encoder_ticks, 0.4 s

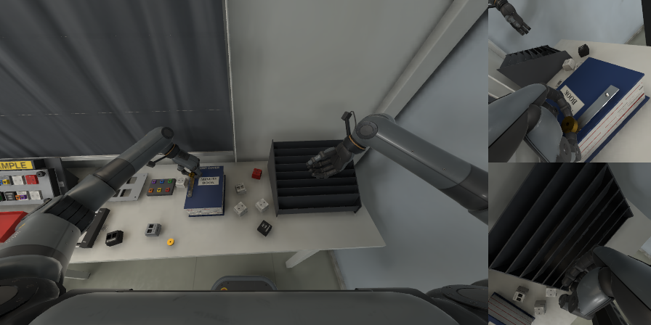R joints 20 76 -23 115 97 -80 122, 501 -250 252, -3 87 -50, 2 -50 -87, 13, tips 17 32 123, 25 62 125, 6 61 125, -14 62 121. L joints 36 47 -37 77 94 -79 -80, 561 234 102, -1 0 -100, 15 99 0, 10, tips 17 -27 108, 25 -63 109, 6 -44 66, -13 -40 59. Torso joints 723. Base. Head 0 50. Camera 128 -1 723, 64 0 -77, 0 -100 0
2279,2908,1787,3353,3149,1140,3439,13,17,32,123,25,62,125,6,61,125,-14,62,121,2455,2578,1630,2921,3122,1152,1140,10,17,-27,108,25,-63,109,6,-44,66,-13,-40,59,723,0,0,2048,2047,2622

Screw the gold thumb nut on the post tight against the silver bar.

2281,2908,1788,3351,3153,1138,3438,14,17,32,123,24,62,125,6,61,125,-14,62,121,2263,2643,1690,3172,2845,1438,1751,17,17,-22,108,25,-68,109,6,-44,66,-13,-40,59,721,0,0,2048,2046,2622
